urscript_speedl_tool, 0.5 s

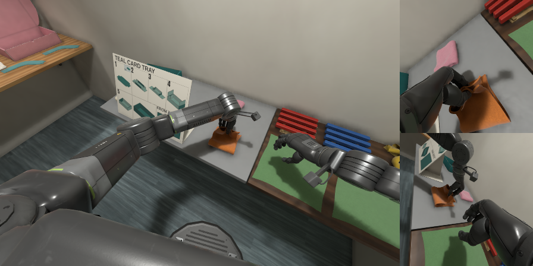R 287 499 293, -10 96 26, -36 -28 89, 31, tips 15 24 124, 21 70 125, 4 70 125, -12 70 121, -27 72 109. L 131 595 466, -7 98 -19, -35 -21 -91, 0, tips 15 -42 123, 21 -56 126, 4 -55 125, -13 -49 122, -27 -50 110. Base. Head 14 52. Camera 1441, 0 79 61, 100 0 0

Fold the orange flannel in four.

speedl(in_tool([0.000, 0.000, 0.000, 0.00, 0.00, 0.00]), a=5) # right
rq_move(173) # right
set_thumb([0.000, 0.000, 0.000]) # right
set_index([0.000, 0.000, 0.000]) # right
set_middle([0.000, 0.000, 0.000]) # right
set_ring([0.000, 0.000, 0.000]) # right
set_little([0.000, 0.000, 0.000]) # right
speedl(in_tool([0.000, -0.009, -0.002, 0.11, 0.00, 0.00]), a=5) # left
rq_move(255) # left
set_thumb([-0.006, 0.054, 0.029]) # left
set_index([0.002, -0.034, 0.014]) # left
set_middle([-0.001, -0.018, 0.007]) # left
set_ring([0.000, -0.015, 0.002]) # left
set_little([-0.002, -0.015, 0.000]) # left
set_base([0.000, 0.000, 0.000])
set_head([0.00, 0.00])
